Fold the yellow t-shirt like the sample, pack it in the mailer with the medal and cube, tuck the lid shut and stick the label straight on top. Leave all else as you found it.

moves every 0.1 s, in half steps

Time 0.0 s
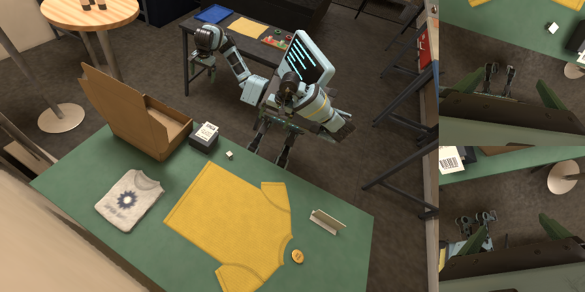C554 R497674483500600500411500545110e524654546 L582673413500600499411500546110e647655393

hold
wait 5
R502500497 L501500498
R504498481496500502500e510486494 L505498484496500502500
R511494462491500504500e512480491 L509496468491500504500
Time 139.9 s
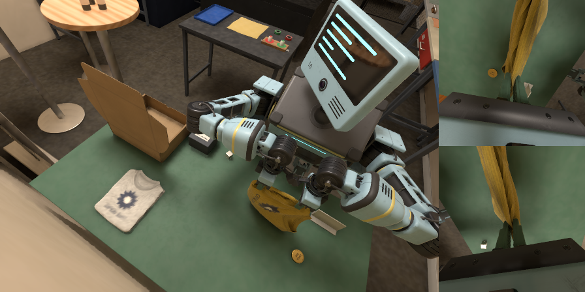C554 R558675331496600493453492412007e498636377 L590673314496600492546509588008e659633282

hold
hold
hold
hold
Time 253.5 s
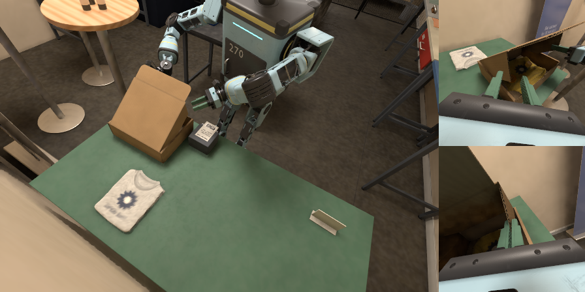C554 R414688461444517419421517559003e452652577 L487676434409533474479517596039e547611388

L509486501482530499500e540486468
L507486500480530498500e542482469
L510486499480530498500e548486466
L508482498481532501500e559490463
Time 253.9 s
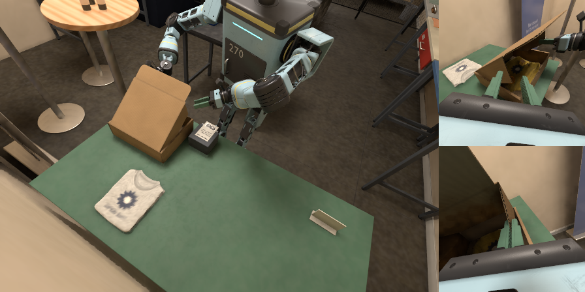C554 R414688461444517419421517559003e452652577 L489673434406531490500532595039e557608381

L507484495482532503500e566496462
L507486495483532506500e564498466
L505486496483532506500e561496471
L503486495483532509500e564500475
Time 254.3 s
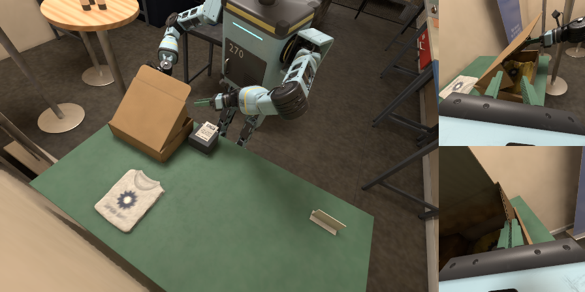C554 R414688461444517419421517559003e452652577 L491670433404528506518544588039e570607374

L504484493485530510500e565506476
L504488493487530511500e566516478
L501490494486530512500e565528480
L500488493487528514500e565536485
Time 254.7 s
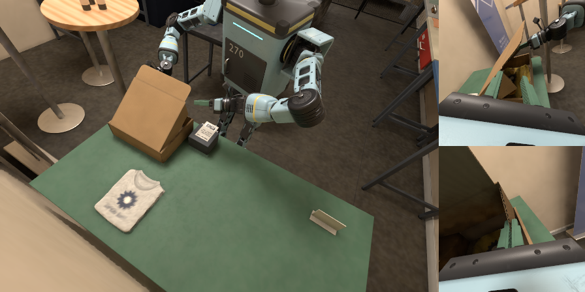C554 R414688461444517419421517559003e452651577 L491666431406521527534557574039e584610369

L499490495491528516500e562548490
L498492496493526517500e554556495
L498494496494522518500e548562501
L497498494494520518500
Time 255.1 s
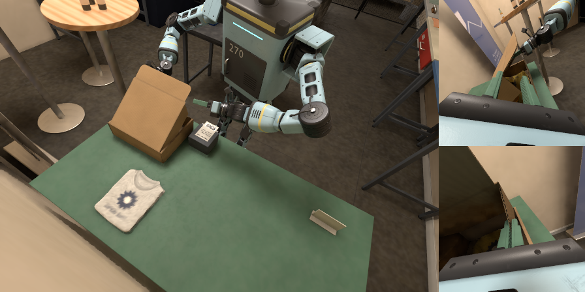C554 R414688461444517419421517559003e452651577 L491664430411512543540566563039e596622368

L494496494496518519500
L492498498498520520496
L492496502499522522500
L491498504500520523495
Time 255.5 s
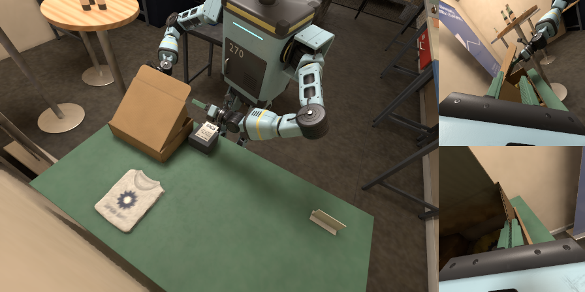C554 R414688461444517419421517559003e452651577 L489664429417501556538574556035e593622369

L491500504501518522500
L491500504501518522500
L491500504501518522500
L491502504501518522496
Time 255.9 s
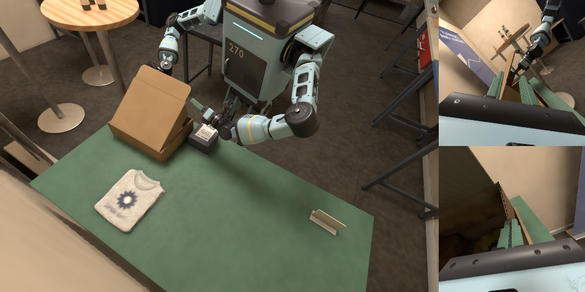C554 R414688461444517419421517559003e452651577 L488664430425489566534579552034e584624370

L491502504501516519500
L492502502501512514500
L497502501500506507500
hold
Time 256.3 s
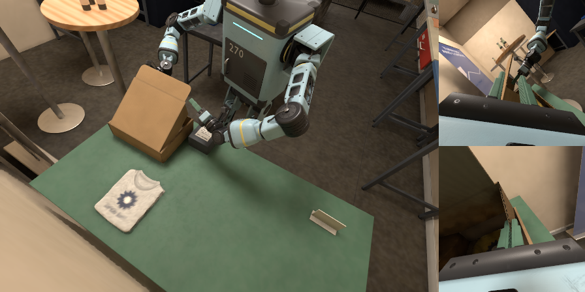C554 R414688461444517419421517559003e452651577 L486664431435479573529582549030e578626372

hold
L498500499500500500500
hold
hold
hold
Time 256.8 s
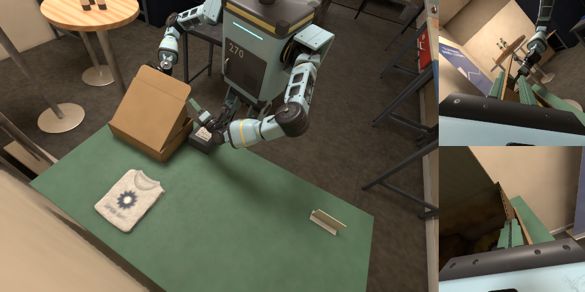C554 R414688461444517419421517559003e452651577 L486664431435479573529582549030e578626372

L496496507500500500497
L489492515500498500500
L486490520500498500496
L485490521498498499494
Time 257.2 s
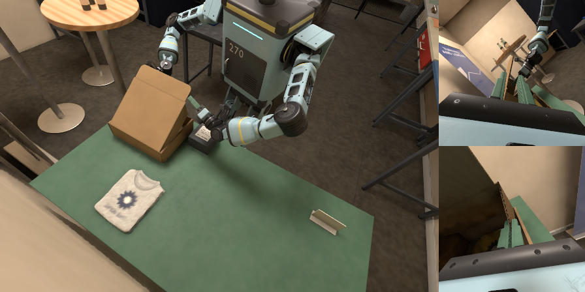C554 R414688461444517419421517559003e452651577 L484663433435479573529582549024e577626373

L484488523498498499500
L484486523500498500497
L485490521500498500500
L489494515
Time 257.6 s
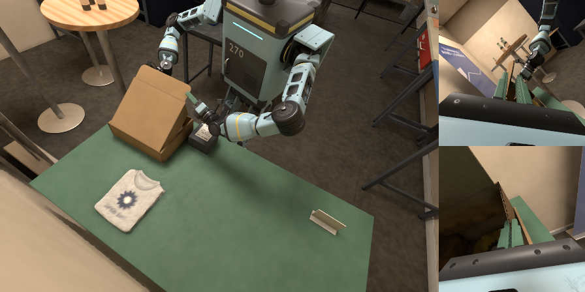C554 R414688461444517419421517559003e452651577 L481660438433480572528583549018e575626374

L495494509
hold
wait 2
L500500500500500500482
hold
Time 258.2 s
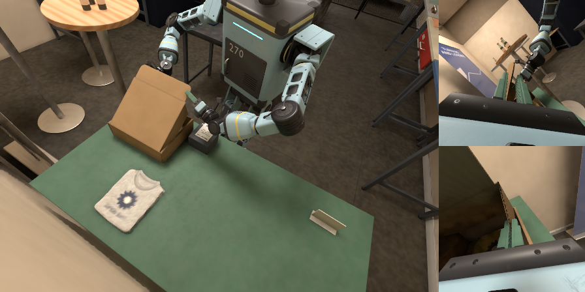C554 R414688461444517419421517559003e452651577 L481660439433480572528583549017e574626374

hold
hold
hold
hold
R498500499501502498527
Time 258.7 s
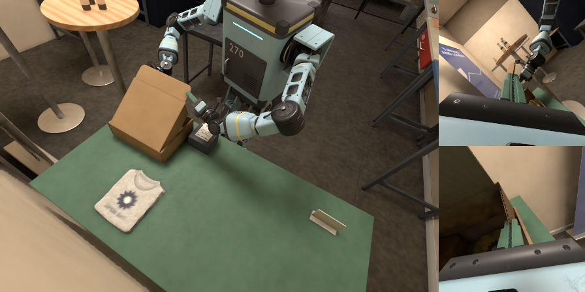C554 R414689461444517419421517559003e452651577 L481659439433480572528583549002e575626374

hold
hold
hold
hold
hold
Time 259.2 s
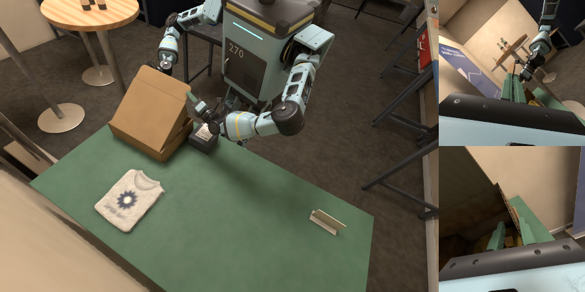C554 R413689461443518420421517559030e451651577 L481659439433480572528583549002e575626374

hold
hold
R503500506503498499500
R508496518506498497500
R511492529512498495500
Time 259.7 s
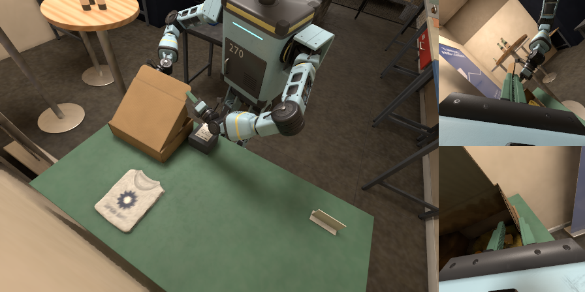C554 R415688464444522420421516559030e451649579 L481659439433480572528583549002e575626374

R511490532514498496500
R513492533514496496500
R515496537515496495500
R517496538516496493500
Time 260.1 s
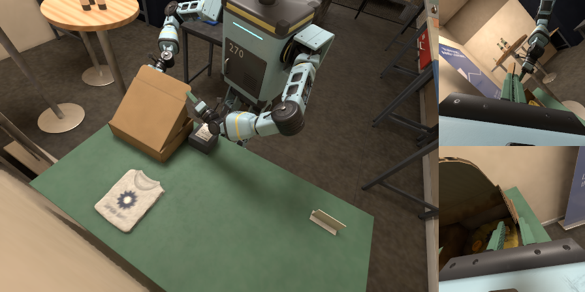C554 R418686471447532421420513559030e450640585 L481659439433480572528583549002e575626374

R522496538518496492500
R525496536520496493500
R525496536523494493500
R528498535523494493500 L499504502496500500500
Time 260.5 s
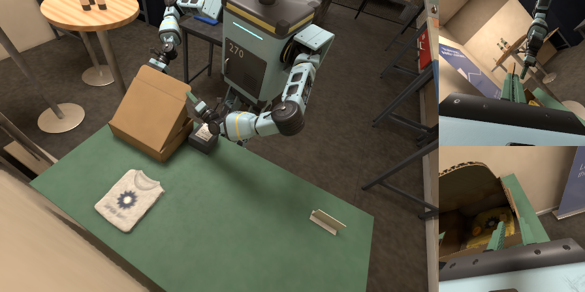C554 R423686478452545425419509557030e450629590 L481659439433480572528583549002e575626374

R532498533523494493500 L501508503489500503500
R535498527524494491500 L500510504484500507500
R536494521524494491500 L500510504483498509500
R538494515524496491500 L502510504483498509500
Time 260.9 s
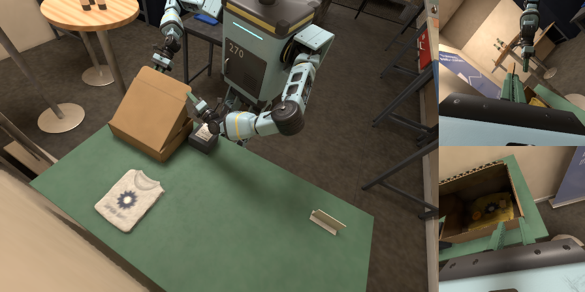C554 R432684485459562433416503554030e451622593 L481661440434484574522589540002e574626374

R537494508521496492500 L502512504481500509500
R536492502518494492500 L502512504480500511500
R532492500518494492500 L502514504480500511500
R523494500515496495500 L502514504477500512500
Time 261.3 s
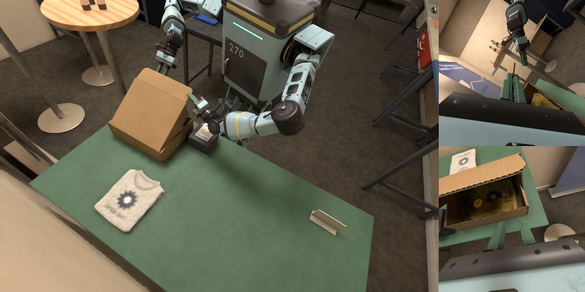C554 R439683486465573442414500551030e450622592 L482664442435489575515595527002e574626374

L502514501476500514500
R503500499 L502514501474500513500
L502516504473500514500
L502518504473500514500
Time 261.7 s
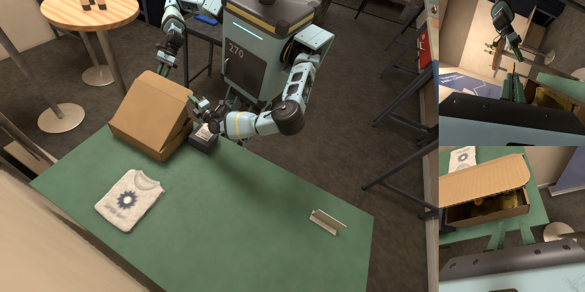C554 R440682486466574443414500551030e450622591 L482667442436496577505599510002e574625374

L501518503473500514500
L502518501472500516500
L502520501471500518500
L502520501469500517500
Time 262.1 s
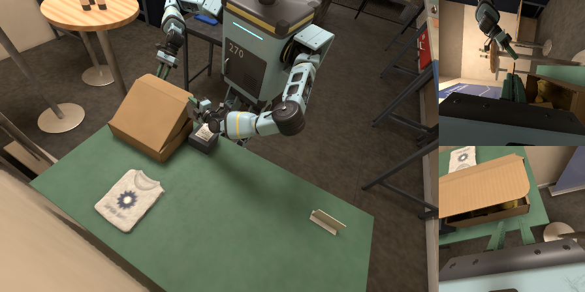C554 R440682486466574443414500551030e450622591 L482671443436503577493599490002e575626373

L500520500469500517500
L501520498469500517500
L501522498469500517500
L499522497469500517500
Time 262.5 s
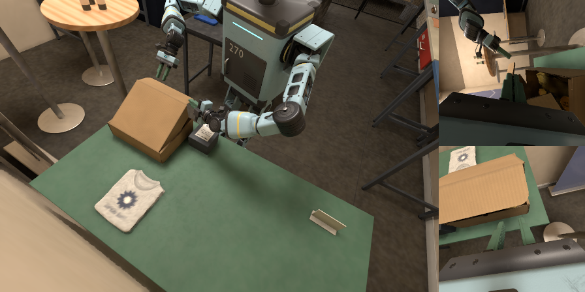C554 R440683486466574443414500551030e450622591 L483676443435512575481593469002e576627373

L499522497469500517500
L499522497469500517500
L499522497469500517500
L498520496469500517500
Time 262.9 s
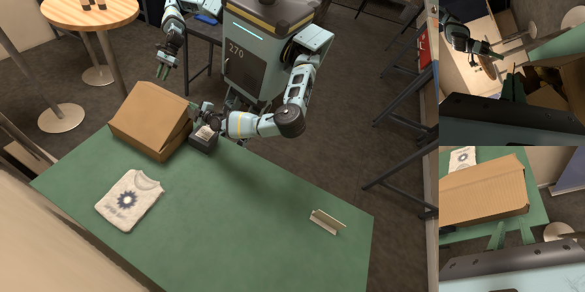C554 R440683485466574443414500551030e450622591 L482680442433519572470581450002e577629373

L498520496469500517500
L498522496472500516500e503506499
L498520496473500514500e500504500
L499518495473502514500
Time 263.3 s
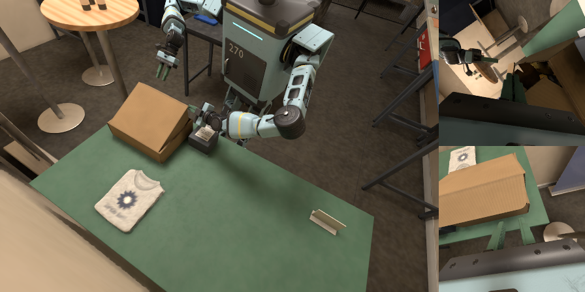C554 R440683486466574443414500551030e450622591 L482685441430525567462566435002e578631373

L499518495473502514500
L499518495474500513500e506514501
L498518496476500514500e506514501
L498516496477500512500
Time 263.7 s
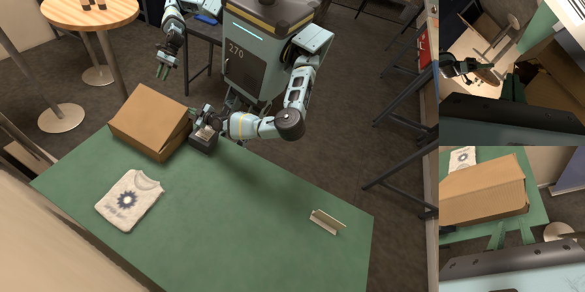C554 R440683486466574443414500551030e450622591 L481689440427529562456550425002e579634374

L498516496480500511500
L499514497480502511500
L498514496480500511500
L499514497481500509500
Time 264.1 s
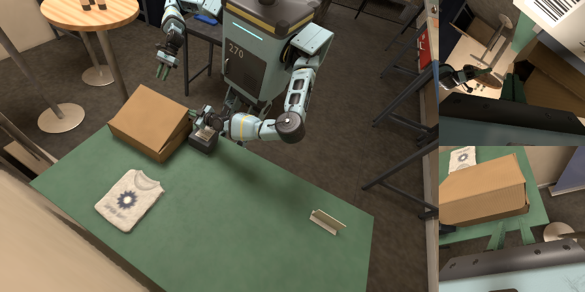C554 R440682485466574443414500551030e450622591 L480692439425532558453535419002e582639374

L499512497481500509500
L499508497486500508500
hold
hold
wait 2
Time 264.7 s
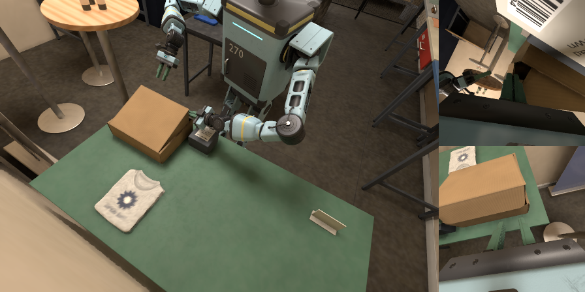C554 R440683486466574443414500551030e450622591 L480693439423532556451527417002e584642375

L499500497495500501500
L498498496491500504500
L498498496491500504500
L498498496491502504500
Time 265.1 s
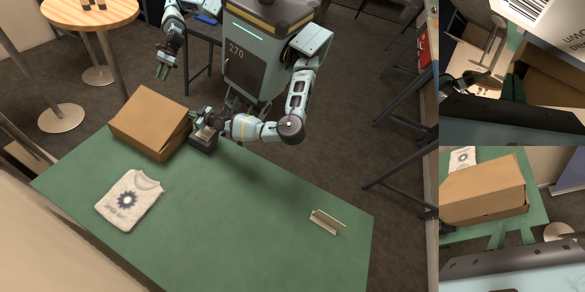C554 R440682485466574443414500551030e450622591 L480693438423533554451523416002e584643375

L498500496490502506500
L498500496490500506500
L498500496491500504500
L498500496490500506500
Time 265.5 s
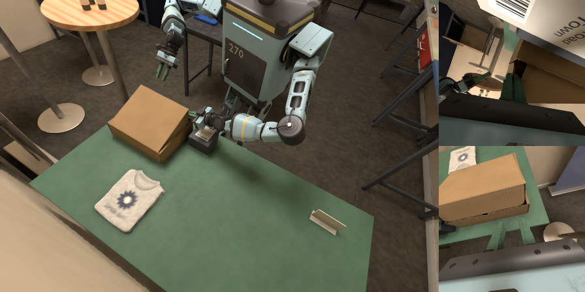C554 R440683485466574443414500551030e450622591 L479693437422533552450516415002e585644376

L498500496490500506500
L498500496491500504500
L498500496
L499500497494500503500
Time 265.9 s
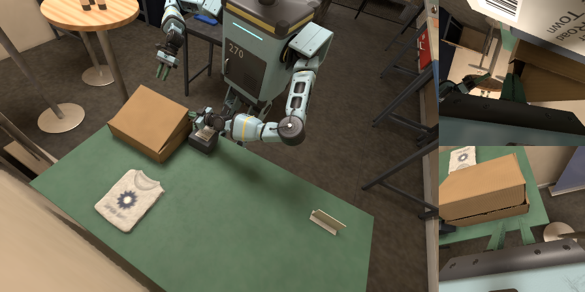C554 R440683485466574443414500551030e450622591 L479693437421534551450512414002e586645376

hold
hold
hold
L500504500
L502506501495500501500
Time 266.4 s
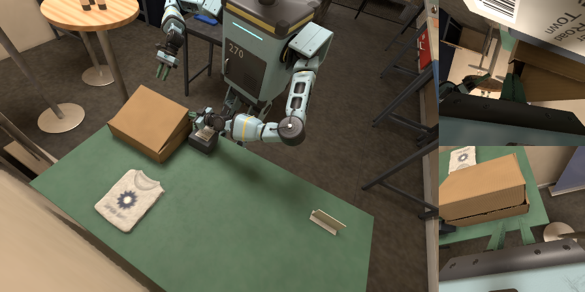C554 R440682485466574443414500551030e450622591 L479693437421534551450510414002e586646376

L501508503494500503500
L502510501
L500508500494502503500
L500508500
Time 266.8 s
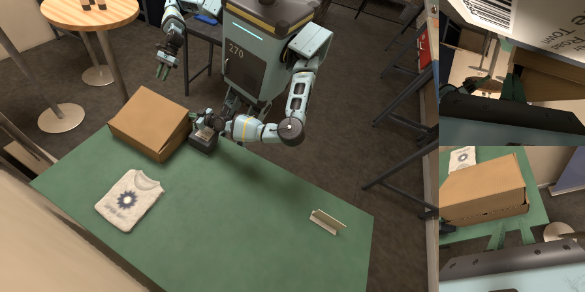C554 R440683486466574443414500551030e450622591 L479695437420534550449507414002e587648377

L501508503494500503500
L501508503494500503500
L502508501
L500506500494502503500
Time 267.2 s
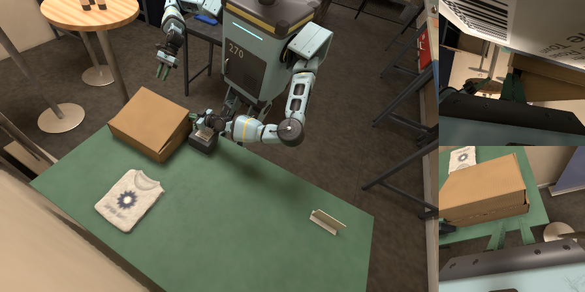C554 R440683486466574443414500551030e450622591 L479697437420534549449505414002e587650378

L500504500
hold
L500500500497500501500
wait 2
R498496487503500499503
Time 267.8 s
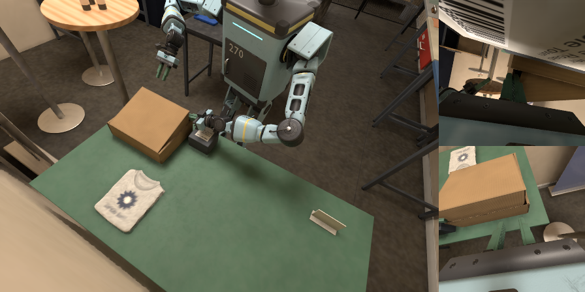C554 R440683485466575443414500551030e450622591 L479697437420534549449504414002e588650378

R496490472505500499505
R494486462506500497500 L500500500
R494488459507500495508
R495490458507500495500
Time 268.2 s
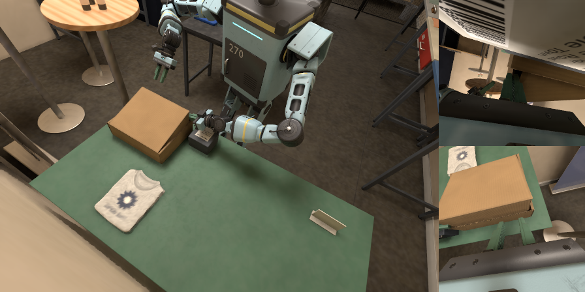C554 R438680477468578447414500551036e446628584 L479697437420534549449504414002e588650378

R496492456507500495511
R498494452507500495500
R500500449509500496503
R502506450509500496500
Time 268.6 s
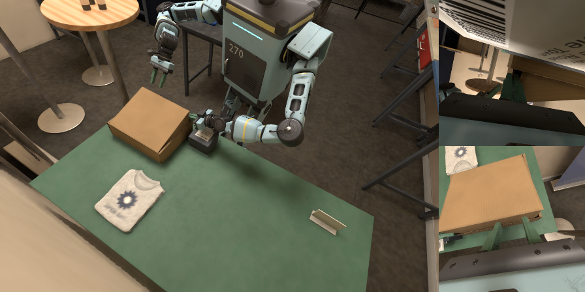C554 R438679468471582451414500551044e441635571 L479697437420534549449504414002e588650378

R505512452510500494503
R506516455510500494500
R505520459509500496503
R504522461507500495500
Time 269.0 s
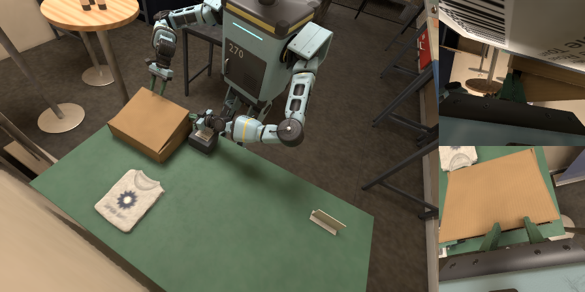C554 R439683457475587458414499551050e439641557 L479697437420534549449504414002e588650378

R505522464505500496500
R500522468504500498500
R497520473
R497512485
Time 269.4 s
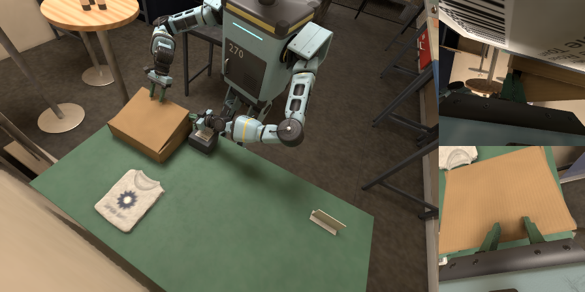C554 R439688450476589460414500551050e439644548 L479697437420534549449504414002e588650378

hold
R500500500
hold
L500500500497500501514
L502500501497500501511
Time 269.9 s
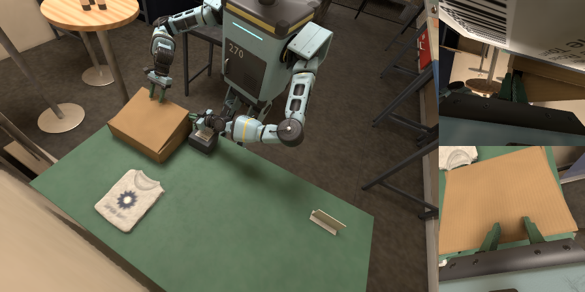C554 R439688450476588460414500551050e439645548 L479697437420534549449504414006e588650378

L502500504
L503500506
L505498507
L507498504
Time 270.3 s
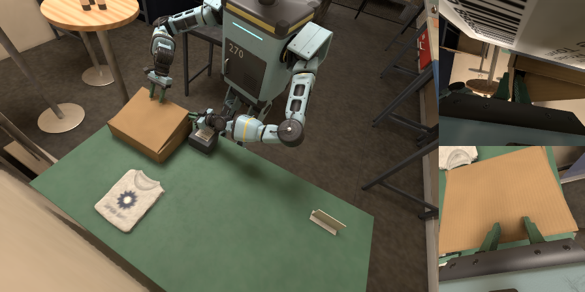C554 R439688450476589460414500551050e439645548 L480697438419534548450503414014e588651378

L507496500
L512494495
L517492491
L521488487
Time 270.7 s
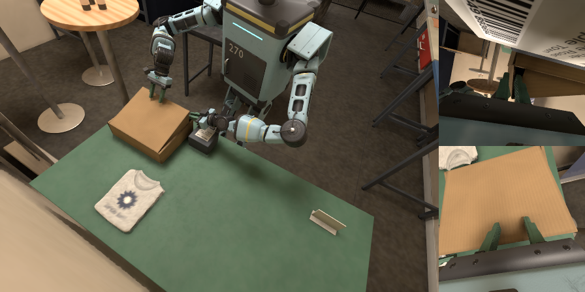C554 R439688450476589460414500551050e439645548 L483695437419534548449503414013e591650378

L525484485
L528480484
L526478483
L515486490
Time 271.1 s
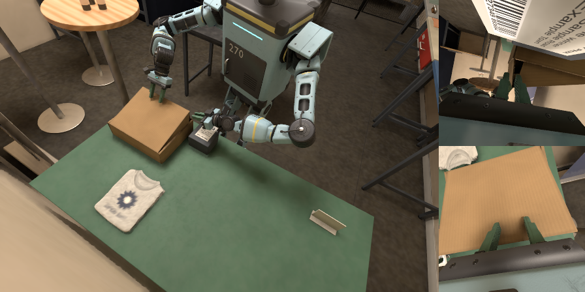C554 R439688450476588460414500551050e439645548 L488691434419534548450502414013e597646375

hold
hold
L500500500
hold
R502504501
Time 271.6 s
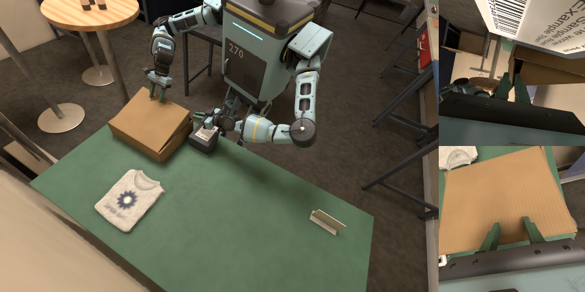C554 R439688450476588460414500551050e439645548 L489691434419534548449503414013e597645374

R502508501499498502500
R502512504
R502516504
R502514504
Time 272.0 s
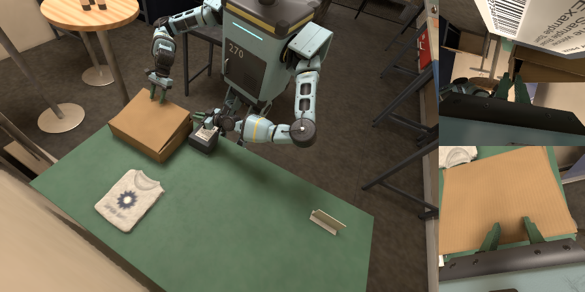C554 R440690451476588459413500550049e440646549 L489691434420534548449503414013e597645374

R501512503
R502512501
R502510501
R502510501
